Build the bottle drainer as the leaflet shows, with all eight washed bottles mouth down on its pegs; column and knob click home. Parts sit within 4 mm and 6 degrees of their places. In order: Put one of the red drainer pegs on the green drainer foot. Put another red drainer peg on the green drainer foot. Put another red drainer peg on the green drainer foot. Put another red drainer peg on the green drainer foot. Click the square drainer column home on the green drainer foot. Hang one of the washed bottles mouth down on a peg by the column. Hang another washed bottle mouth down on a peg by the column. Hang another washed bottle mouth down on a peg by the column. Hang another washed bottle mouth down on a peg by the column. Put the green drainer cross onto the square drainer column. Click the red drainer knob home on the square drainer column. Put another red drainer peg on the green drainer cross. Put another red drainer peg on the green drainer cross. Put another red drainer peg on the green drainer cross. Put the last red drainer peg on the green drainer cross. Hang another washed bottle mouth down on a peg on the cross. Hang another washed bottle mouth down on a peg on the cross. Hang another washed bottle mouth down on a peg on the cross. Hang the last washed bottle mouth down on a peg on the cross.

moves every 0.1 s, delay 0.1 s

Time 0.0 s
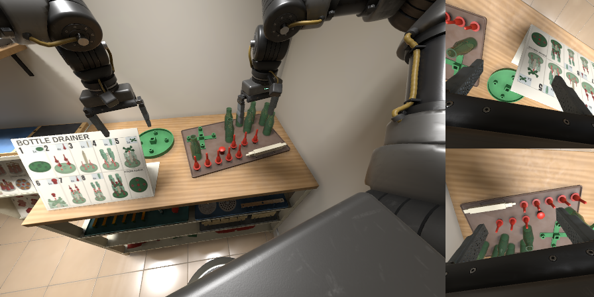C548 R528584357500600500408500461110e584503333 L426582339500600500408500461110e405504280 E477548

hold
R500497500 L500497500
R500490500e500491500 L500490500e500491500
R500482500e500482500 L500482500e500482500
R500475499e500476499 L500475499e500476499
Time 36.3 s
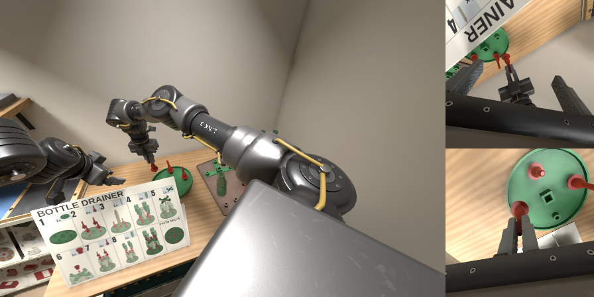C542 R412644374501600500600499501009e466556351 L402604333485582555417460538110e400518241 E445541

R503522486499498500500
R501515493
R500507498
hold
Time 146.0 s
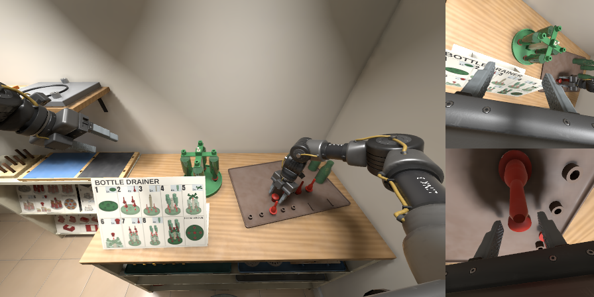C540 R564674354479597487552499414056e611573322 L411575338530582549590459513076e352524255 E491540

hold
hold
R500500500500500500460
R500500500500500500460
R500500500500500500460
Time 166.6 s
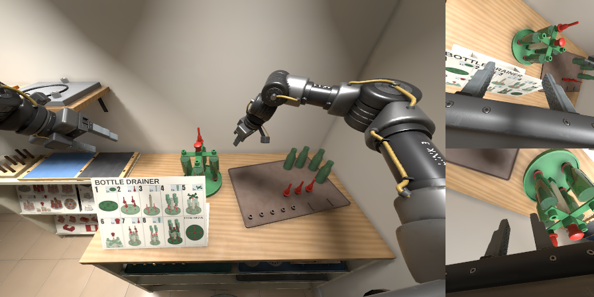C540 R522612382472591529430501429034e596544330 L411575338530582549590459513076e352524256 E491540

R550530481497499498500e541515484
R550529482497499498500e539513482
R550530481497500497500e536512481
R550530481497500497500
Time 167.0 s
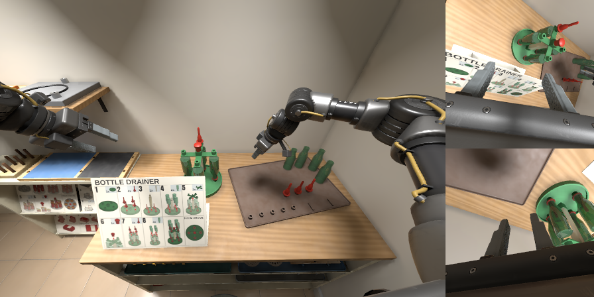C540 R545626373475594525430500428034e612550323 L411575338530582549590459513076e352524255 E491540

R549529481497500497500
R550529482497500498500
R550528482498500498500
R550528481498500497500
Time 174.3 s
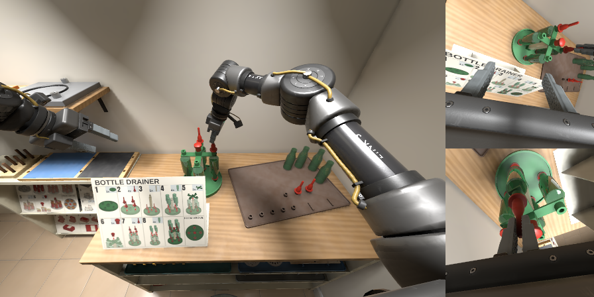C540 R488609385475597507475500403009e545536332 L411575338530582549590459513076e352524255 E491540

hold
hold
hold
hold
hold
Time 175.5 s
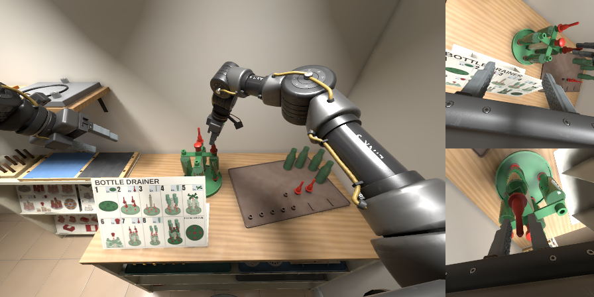C540 R488609385475597507474500403034e546537333 L411575338530582549590459513076e352524256 E491540

hold
R500499500
R502495499
R504490499
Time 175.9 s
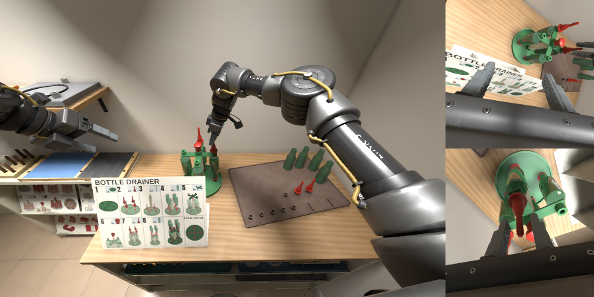C540 R488609385475597507475500403034e546536333 L411575338530582549590459513076e353524255 E491540

R508481498500499499500
R513474497500498498500
R522472494501495496500
R532477491502492494500e522473494
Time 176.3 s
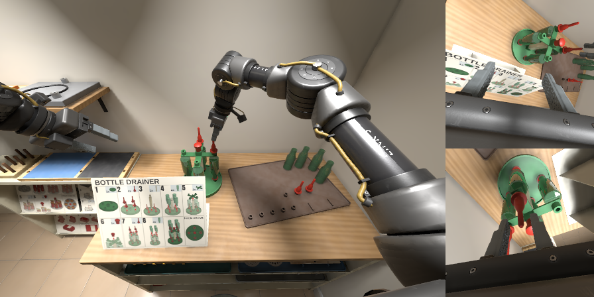C540 R493600384477597507478502402034e549529331 L411575338530582549590459513076e353524255 E491540

R543490489502490492500e530474494
R550502487502488490500e535481495
R552514487502487489500e534492498
R553522487502486489500e535497498
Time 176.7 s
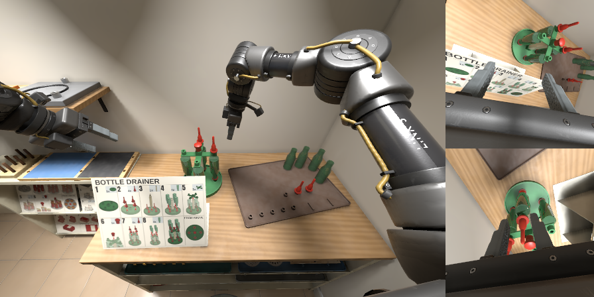C540 R515600378491599508497507400034e563522330 L411575338530582549590459513076e352524256 E491540

R552527488503486489500
R550528488503486489500
R550529487503486489500
R549529487503486489500
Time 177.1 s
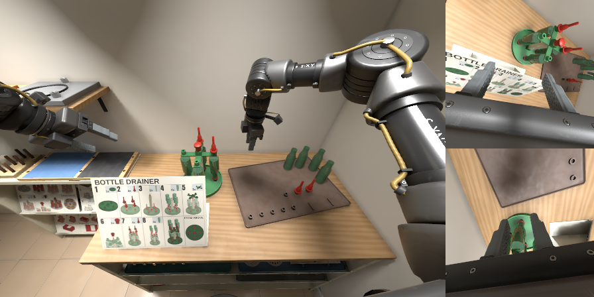C540 R536612373504599512519511402034e577523329 L411575338530582549590459513076e353524255 E491540

R548530488503486489500
R548531489502486488500
R548531489502486488500
R548531489503486489500
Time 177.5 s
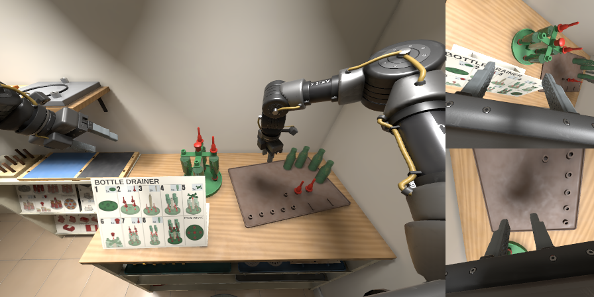C540 R553623369516597517537510408034e587527328 L411575338530582549590459513076e352524255 E491540

R548530489503486489500
R549530489503486489500e528522497
R548529489503487489500e532529496
R548529489503487489500
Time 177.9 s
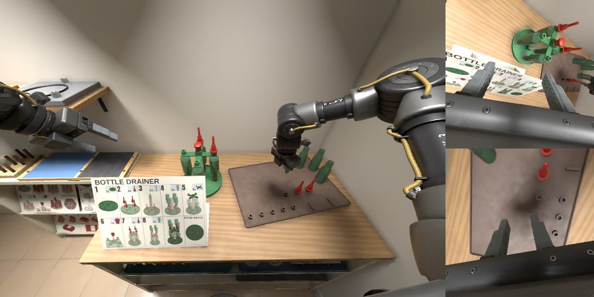C540 R573636365526593525556506418034e599536327 L411575338530582549590459513076e353524256 E491540

R546529490503487489500
R543527492503488491500e529527490
R535524495503491493500e527528490
R528521498502493495500e522526491
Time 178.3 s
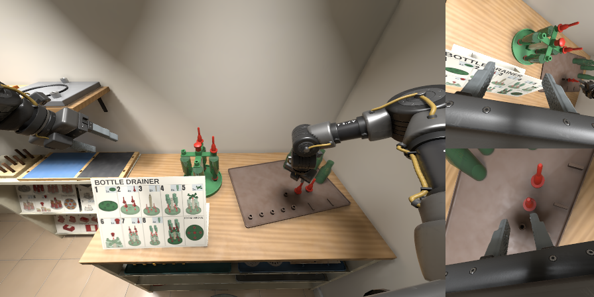C540 R591647361534588534570501428034e611547323 L411575338530582549590459513076e352524255 E491540

R516515501501496497500e514521494
R508510502e509516496
R502504502
hold
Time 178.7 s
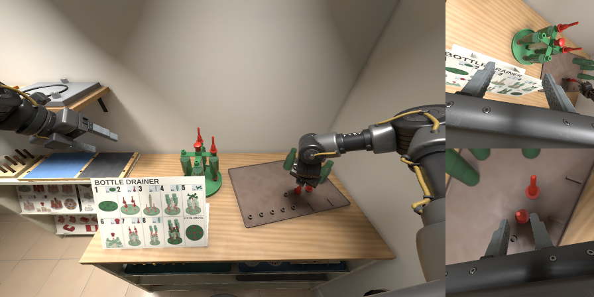C540 R595652362535587535572499431034e615553321 L411575338530582549590459513076e352524255 E491540

hold
hold
R501503501
R503509504
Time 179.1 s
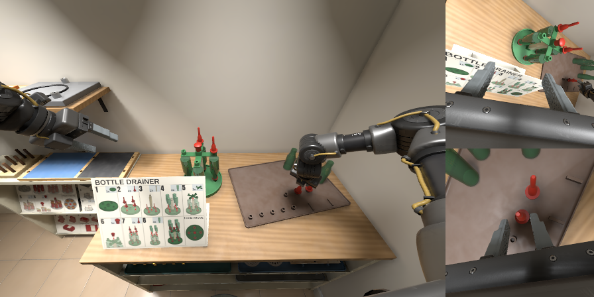C540 R596652362535587536572500431034e616553321 L411575338530582549590459513076e352524256 E491540

R506516507501500500500e503514499
R507521508e506522497
R507519507e506521496
R505513505e503514497
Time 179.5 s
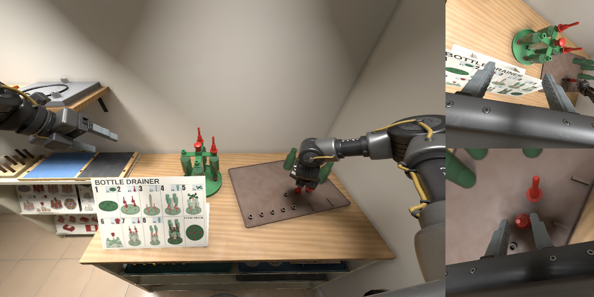C540 R598660365535587536572500431034e617561320 L411575338530582549590459513076e352524255 E491540

R503506502e501506498
Re501504498
hold
R499500500500500500466
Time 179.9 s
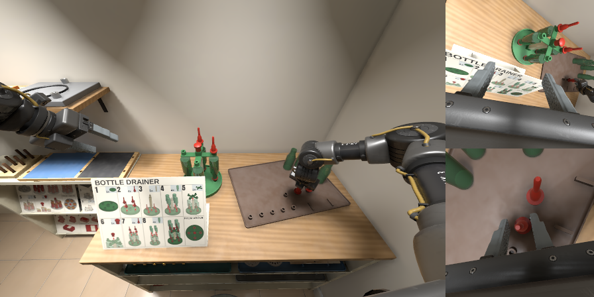C540 R599661366535586536572500431034e618563319 L411575338530582549590459513076e352524256 E491540

hold
R500500500
hold
hold
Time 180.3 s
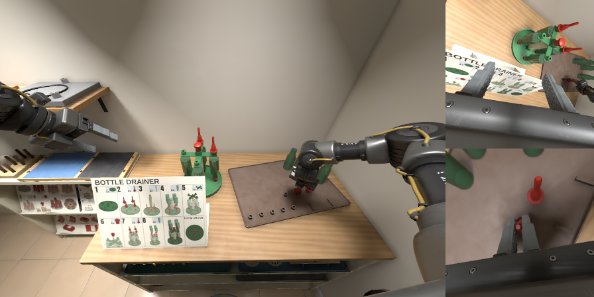C540 R599661366535586536572500431009e617563319 L411575338530582549590459513076e352524255 E491540

hold
R500499500
R500495500
R500488500
R500478500
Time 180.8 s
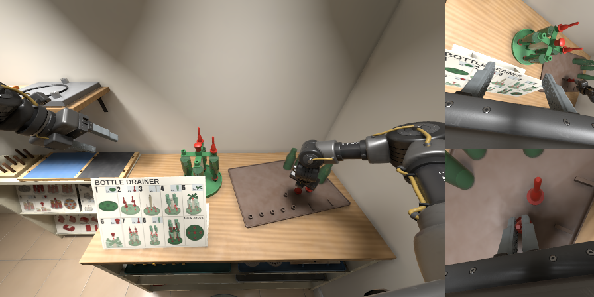C540 R599659366535586536572500431009e618561319 L411575338530582549590459513076e352524255 E491540

R499467500500499500500
R495457500500497500500
R492450501500494500500
R487446502500490499500e501462495
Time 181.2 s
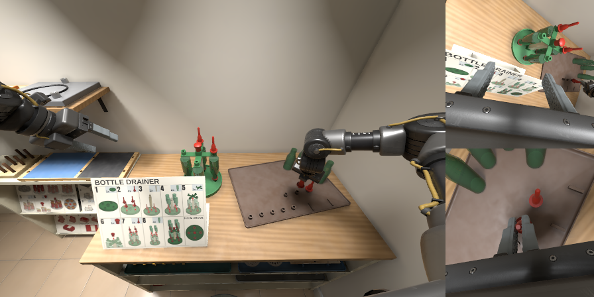C540 R597643366533586538575501434009e621552317 L411575338530582549590459513076e352524255 E491540

R482445503500488499500e498457495
R477445504500487500500e496457494
R472446505499486500500e493457494
R468449505499485500500e487460496
